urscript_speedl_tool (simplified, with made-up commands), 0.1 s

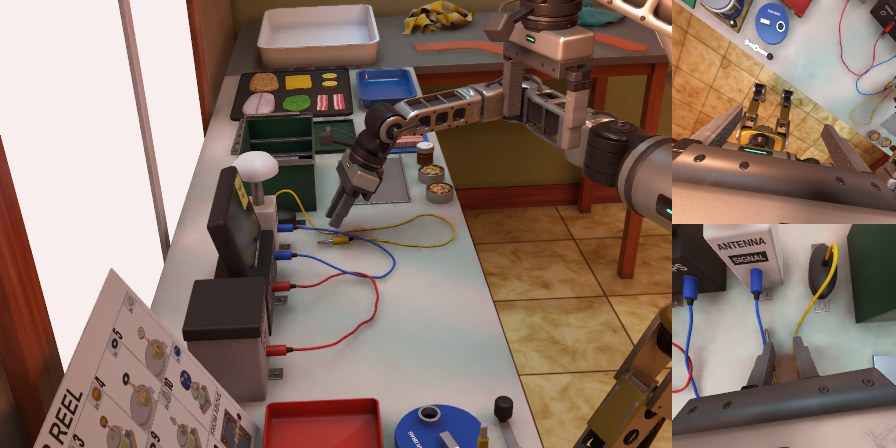R -34 724 1332, -49 87 -9, -19 0 98, 26. L 235 371 909, 0 100 0, -39 0 92, 110. Base. Camera 769, -2 49 87, 100 4 0

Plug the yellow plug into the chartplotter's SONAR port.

right: speedl(in_tool([-0.009, -0.052, 0.021, 0.00, 0.00, 0.00]), a=5)
right: rq_move(194)
left: speedl(in_tool([0.000, 0.000, 0.000, 0.00, 0.00, 0.00]), a=5)
left: rq_move(0)
set_base([0.000, 0.000, 0.00])
